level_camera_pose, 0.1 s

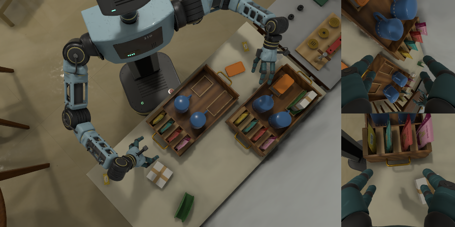R -122 1081 -6, 38 87 31, 64 0 -77, 94, tips 19 -55 131, 19 55 131, -19 55 131, -19 -55 131. L 401 1027 330, -5 71 -70, 2 -70 -71, 94, tips 19 55 131, 19 -55 131, -19 -55 131, -19 55 131. Base. Camera 2021, -1 99 15, 100 1 0
R470770248538587531564500423094t500500500i500500500m500500500r500500500 L600757332495571430502430429094t500500500i500500500m500500500r500500500 B500500500

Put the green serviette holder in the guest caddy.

R464775240533589530566500425094i500501500r500499500 Lt500501500
